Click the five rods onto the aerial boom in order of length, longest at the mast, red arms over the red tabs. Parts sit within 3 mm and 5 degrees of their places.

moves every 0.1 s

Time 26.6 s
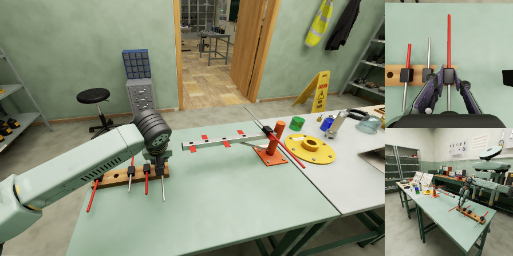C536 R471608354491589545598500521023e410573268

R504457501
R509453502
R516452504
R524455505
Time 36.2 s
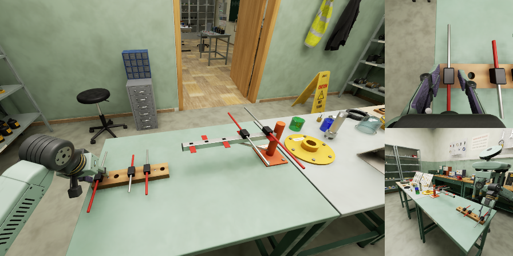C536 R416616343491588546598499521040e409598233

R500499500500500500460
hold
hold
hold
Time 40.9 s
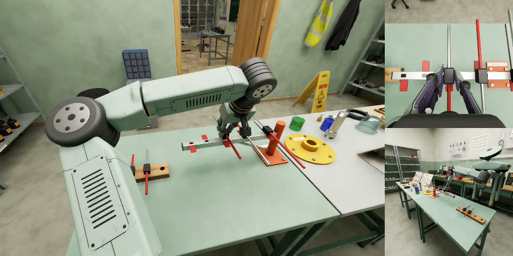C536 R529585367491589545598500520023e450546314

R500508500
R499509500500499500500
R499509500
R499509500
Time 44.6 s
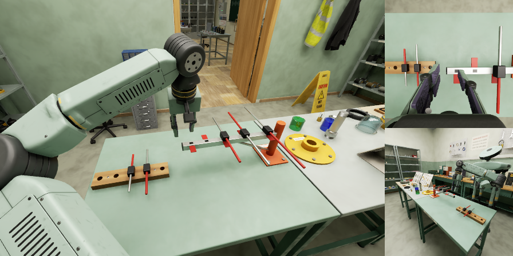C536 R490578359495597525598500520040e426551292

R451513490487499498500e484499472
R453517491488500498500e486502475
R455523491490500498500e486509479
R460529492491500498500e489504479
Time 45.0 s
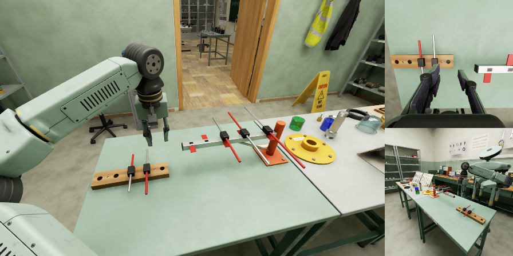C536 R471584355498600510598500520040e419553281

R469534494493500499500e491505483
R476537495495500500500e491513488
R485534497e492517493
R492527498
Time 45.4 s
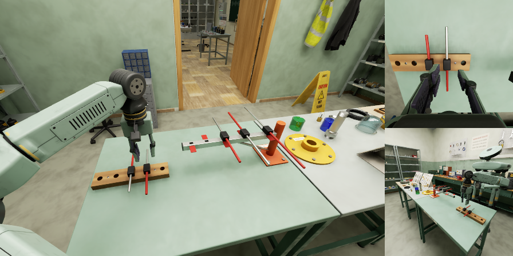C536 R458601353500600500598500520040e415558275

R498519499
R499513500
R500507500
hold
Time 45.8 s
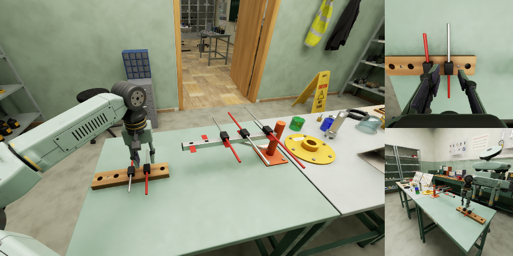C536 R457608352500600500598500520040e414561275

hold
hold
R500506500
R499513500499499499500
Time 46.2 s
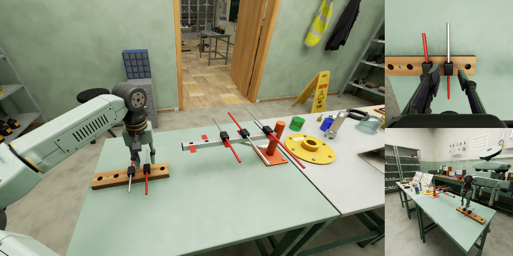C536 R457608353500600500598500520040e414562275

R499518500
R500519500
R500515499
R500511500
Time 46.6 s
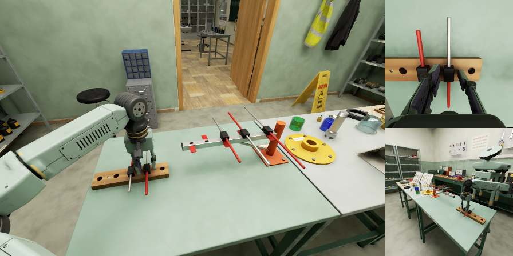C536 R457616352501600499598499521040e413566275

R500506500
hold
hold
R500500500501500500460
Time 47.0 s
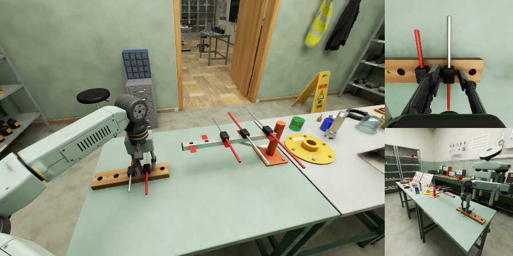C536 R457617352501600500598499521040e413566274

hold
hold
hold
hold
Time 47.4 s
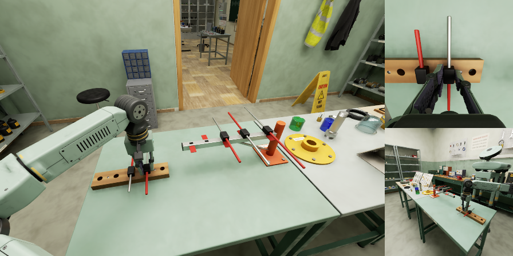C536 R457617352501600500598499521023e413566274

hold
hold
hold
hold
hold
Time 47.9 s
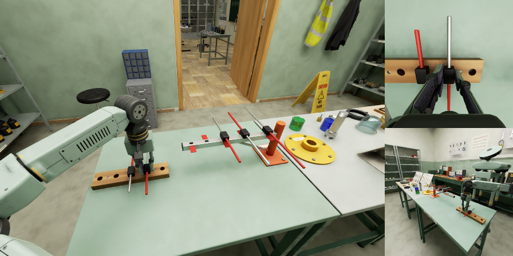C536 R457617352501600500598499521023e413567274

R500493500499500501500
R500484500
R501472501500498501500
R503462501500493500500
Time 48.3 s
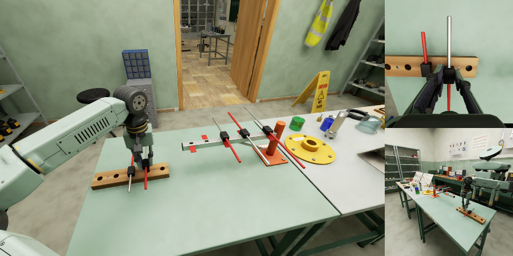C536 R458608353500600500597500524023e414563275

R508455501500478500500
R512456502500464500500
R515462504500457500500
R518470504500454500500e517465505
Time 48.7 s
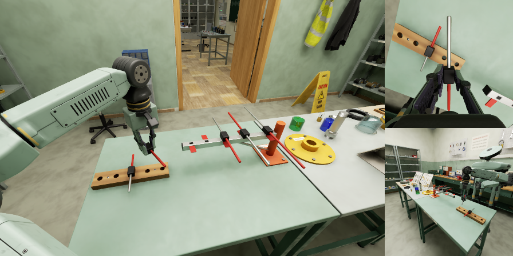C536 R462592354500600500577500564023e419549277

R519477504500454500500e515473506
R520481504500455500500e512486510
R520485504500455500500e509497515
R521487505500454500500e510494514
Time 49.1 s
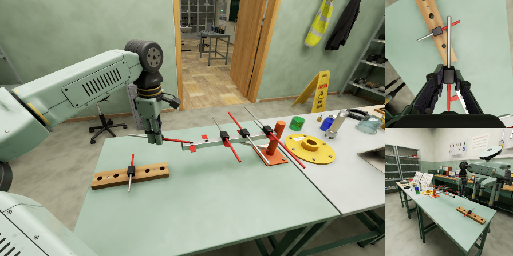C536 R472582355500600500509500600023e424541281

R522488505500453500500e510494514
R523490504500454500500e511494514
R524493505500454500500e511497516
R525494505500453500500e511499518
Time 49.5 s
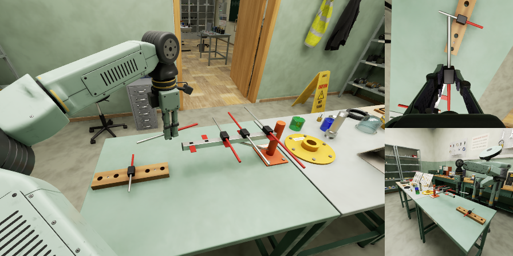C536 R481579357500600500451500587023e429539287

R526495505500453500500e512498517
R527496506500454500500e513500518
R530497506500454500500e515500520
R533498507500454500500e517499521
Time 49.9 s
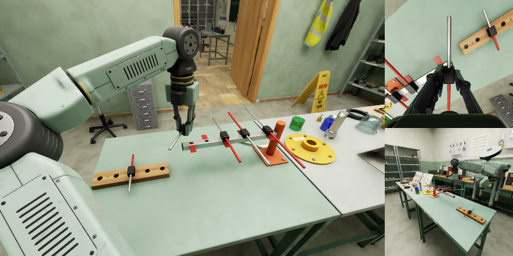C536 R495577360500600499403500526023e435539295

R538501508500457501500e520502525
R539505508500464500500e522502525
R534511507500477500500e518501518
R526516505501489500500
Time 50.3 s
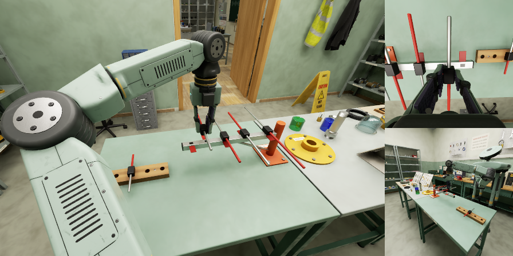C536 R510580363499600499402499481023e444539305

R515516503
R505513501
R501506499500500499500
hold
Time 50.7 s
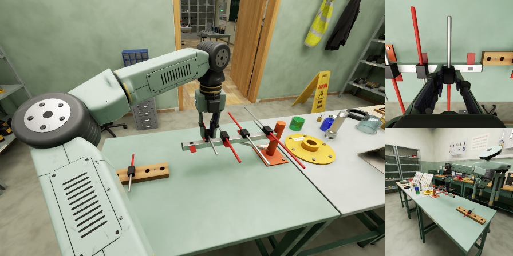C536 R513585364500600500402500480023e445541307

R500500500
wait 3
R499502500
R499505500
R499507500500499500500
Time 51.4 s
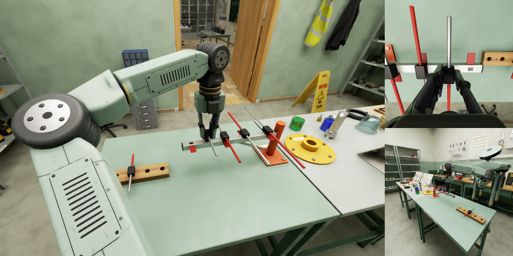C536 R513586364500600500402500480023e445541307

R500508500
R500508500
R500509500
R500509500
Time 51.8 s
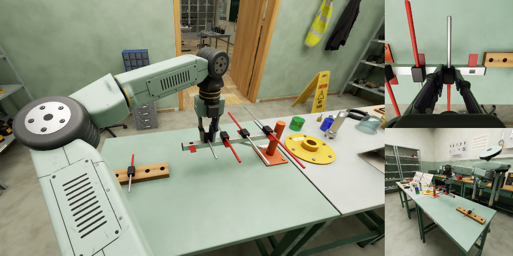C536 R513590364500600500402500479023e444542307

R500509500
R500510500
R500511500
R500511500
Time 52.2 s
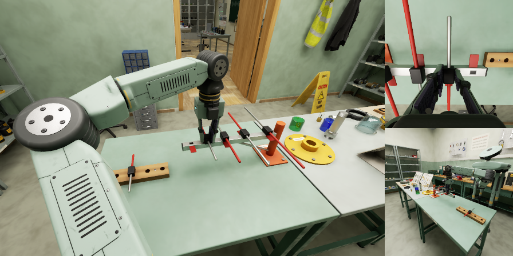C536 R513591364500600501402500479023e444543308

hold
hold
R500504500
R500498500
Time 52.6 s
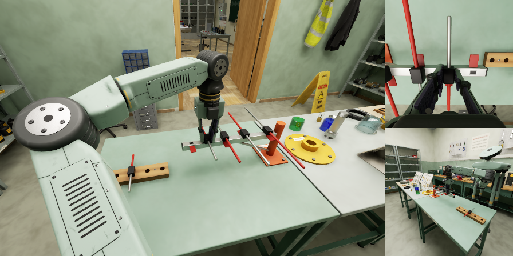C536 R513590364500600500402500479023e444543307

R500497500
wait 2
R500498500
R500499500500500500517
hold
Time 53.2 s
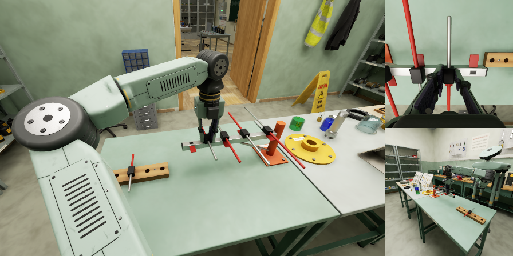C536 R513590364500600500402500479023e444543307

hold
hold
hold
hold
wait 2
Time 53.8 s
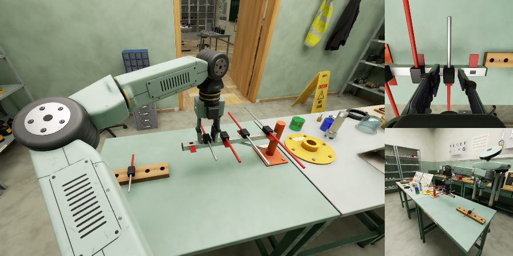C536 R513590364500600500402500479040e444543307

R500494500
R498486500500501500500
R492476498
R483471496
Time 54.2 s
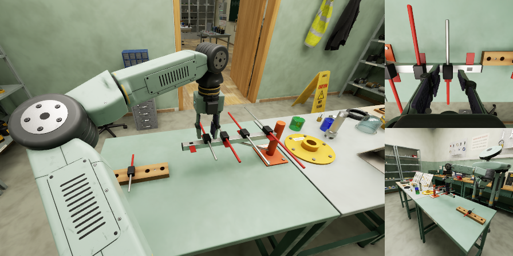C536 R511584363500600500402500480040e444540306

R468478493
R453490491
R446499489
R446502489
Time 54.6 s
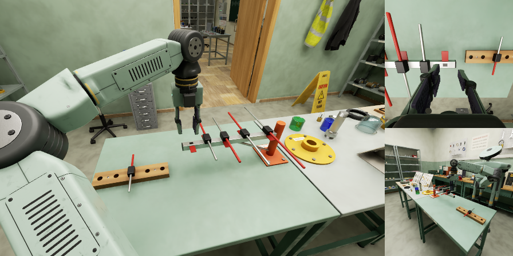C536 R493578360500600501402500480040e434540295

R448505489
R447507489e476514473
R447511489
R449514490
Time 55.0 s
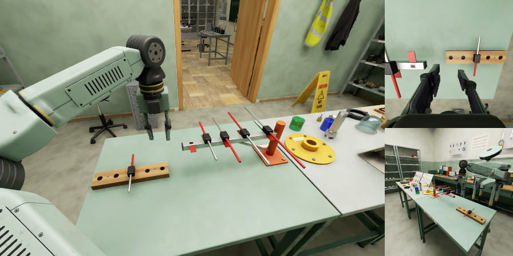C536 R470581355500600501402500480040e423546282

R449519490
R453525490
R460533492
R468537493
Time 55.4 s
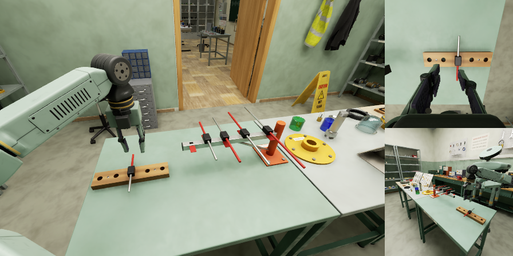C536 R452590351500600500402500480040e415554271

R479536496e493508485
R488531498e497500489
R495521499
R499514499
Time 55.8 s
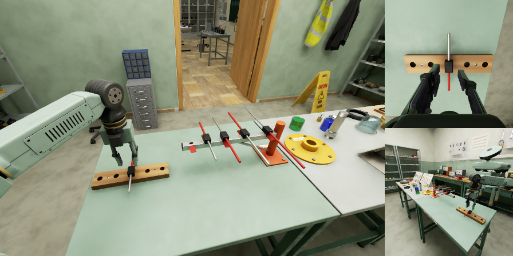C536 R443606350500600500402500480040e412557266

R500507500
hold
hold
R501506500500499500500
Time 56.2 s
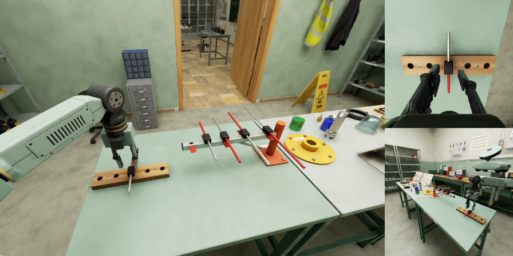C536 R443607350500600500402500480040e412558266

R501512499
R500517499
R500519500
R500516500
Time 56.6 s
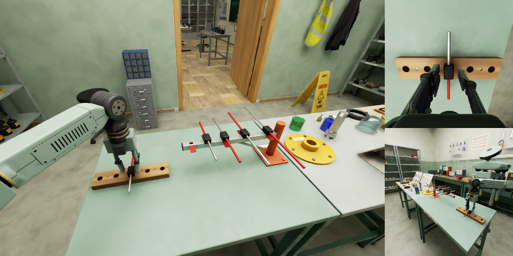C536 R444613349500600500402500479040e411561266

R500511500
R500505500
hold
hold
R500500500500500500460
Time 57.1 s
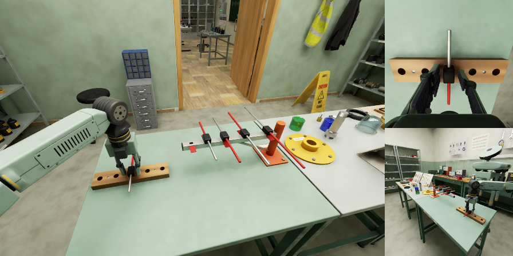C536 R444617349500600500402500479040e411563266

hold
hold
hold
hold
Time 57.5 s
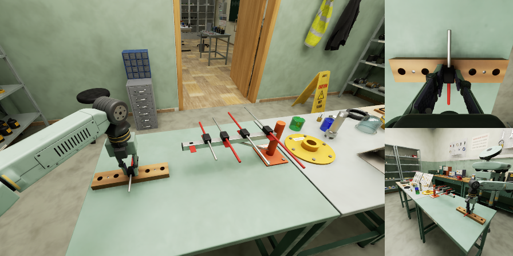C536 R444617349500600500402500479024e411563266

hold
hold
hold
hold
hold
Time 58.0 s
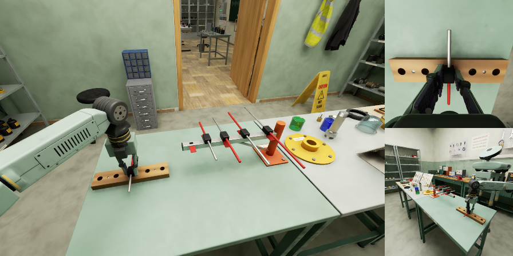C536 R444617349500600500402500479023e411563265

R500493500
R500485500500501500500
R501472500500503500500
R503462501500508500500
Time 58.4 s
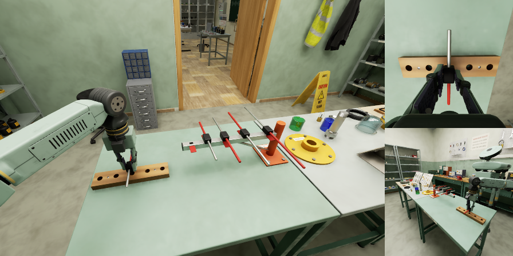C536 R444608349500600500402500483023e412559265

R508456502500522500500
R513456503500536500500
R517463504500544500500
R518472504499545500500e508490514
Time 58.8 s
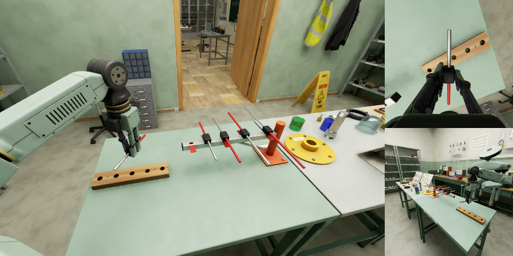C536 R449592351500600501404500529023e415554270

R519479504499545500500e509486512
R521481504500546500500
R521484504500546499500
R521487505500546499500e508493513
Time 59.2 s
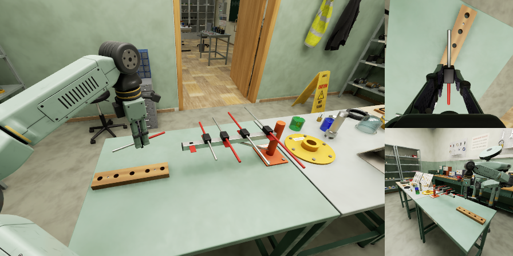C536 R459583353500600500452500588023e418551276

R522489505500546500500e509491513
R523490505501546500500e507501517
R524493505500546499500e509495515
R524494505500546500500e510493514
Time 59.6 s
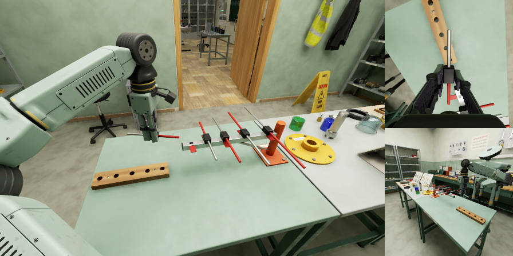C536 R469579355500600500520500598023e422548283

R525494505500545500500e509501518
R527495506500546499500e510504521
R530496507500546499500e513496518
R533497507501545500500e515496520
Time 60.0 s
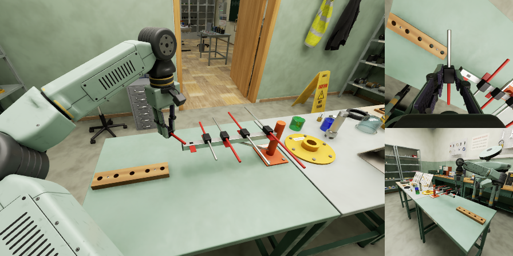C536 R482577357500600500578500563023e427547291

R537499507501542500500e517502526
R539503508500536500500
R534511507500524500500
R524518505500510500500
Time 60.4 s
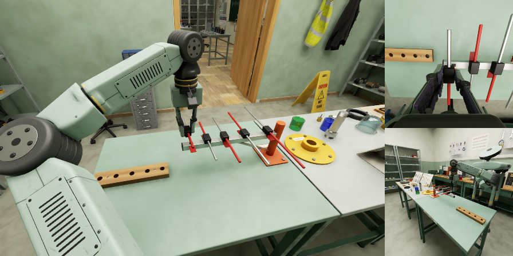C536 R497580360499600500598501522023e434549302

R513518503500504499500
R504512501
R501507499
hold
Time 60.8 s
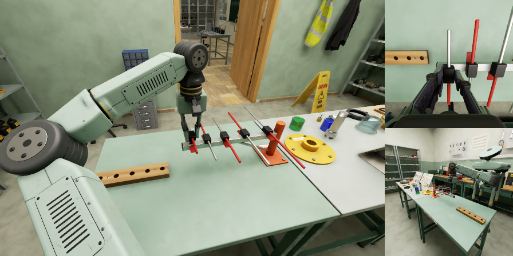C536 R499585361500600500598500520023e435552304

hold
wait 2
R499502501
R499506501
R499507501501499500500
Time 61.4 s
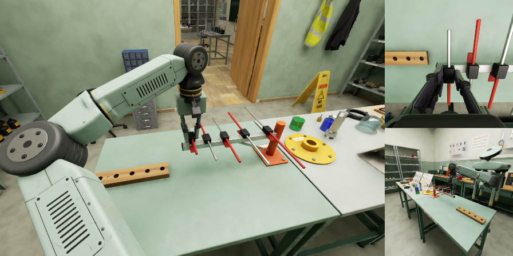C536 R499586361500600500598500520023e435553304

R500507500
R500508500
R500509500
R500510501e499499498
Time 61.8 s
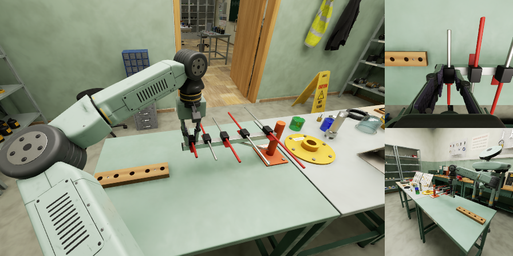C536 R499590361500600500598499521023e434554304

R500509501e499495496
R500509501e499494496
R500511501e499496497
R499511501e499499498
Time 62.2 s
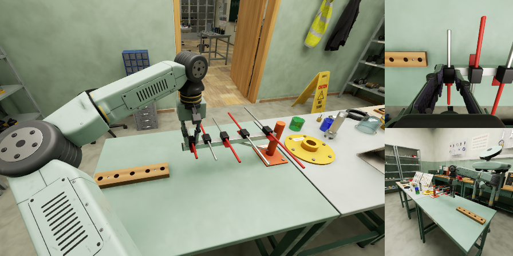C536 R499590361500600501598500521023e434551303

hold
hold
hold
R499504501
R499498501
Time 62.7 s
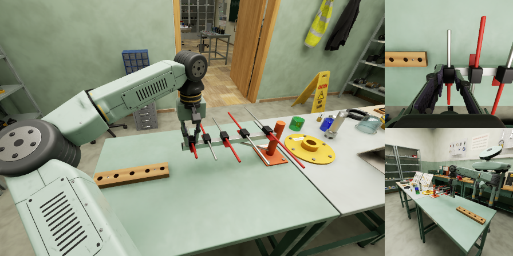C536 R499590361500600501598500521023e434550302

R499497501
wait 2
R499498501
R499499501500500500517
hold
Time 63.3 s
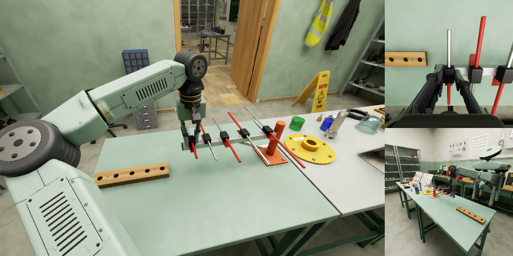C536 R499590361500600501598500521024e433550302

hold
hold
hold
hold
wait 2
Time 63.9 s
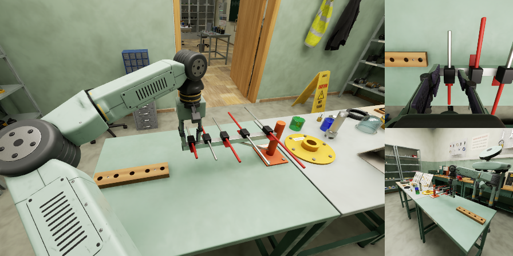C536 R499590361500600501598500521040e434550302

R500495500499501501500
R500487499
R501477499501500500500
R502469498504500500500
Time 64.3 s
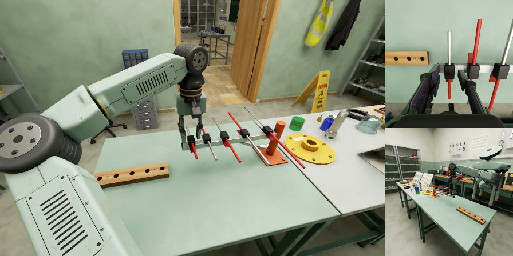C536 R499584361500600501598500520040e435548302

R504463495509500502500
R506464492514500504532
R508469489517500504500
R510474487517500503500
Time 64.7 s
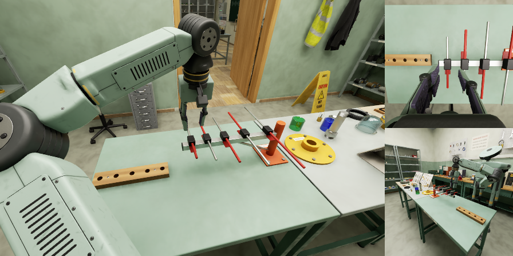C536 R501569358495598520598500520045e435539295

R511479485516500503500
R512481484514500503500e498497495
R513482483512500503500e500500501
R512486484508500502500e502495498
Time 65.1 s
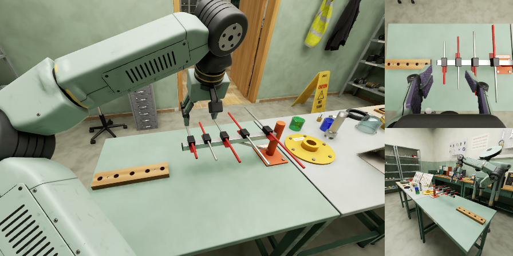C536 R506561352492592539598500520072e434536292

R510490487504500501500e503492496
R506494492501500500500
R503497496
hold
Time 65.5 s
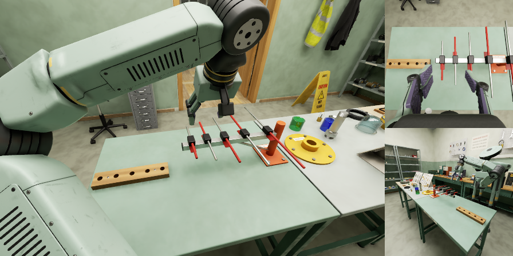C536 R509557346491589544598500520072e435533290

hold
hold
hold
hold
